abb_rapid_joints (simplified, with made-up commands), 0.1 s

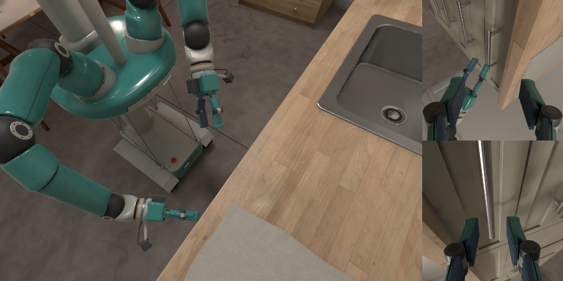R joints 34 59 94 -74 -52 -70, 637 -291 807, 81 50 -30, -34 0 -94, 30. L joints -22 39 113 -23 -10 118, 558 -71 961, 53 -54 -65, 77 0 63, 58. Torso joints 538. Camera 782 -311 1481, -33 34 -88, 81 59 -7
T_ROB_R: MoveAbsJ [33.7,59.1,94.0,-74.1,-52.0,-69.5], v10, fine, tool0;
T_ROB_R: g_MoveTo 30.1;
T_ROB_L: MoveAbsJ [-22.2,38.8,113.1,-22.7,-9.7,117.8], v10, fine, tool0;
T_ROB_L: g_MoveTo 58.2;
Set_torso [538.2];

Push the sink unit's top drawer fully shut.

T_ROB_R: MoveAbsJ [36.4,55.1,103.1,-73.5,-54.6,-75.1], v400, fine, tool0;
T_ROB_R: g_MoveTo 60.1;
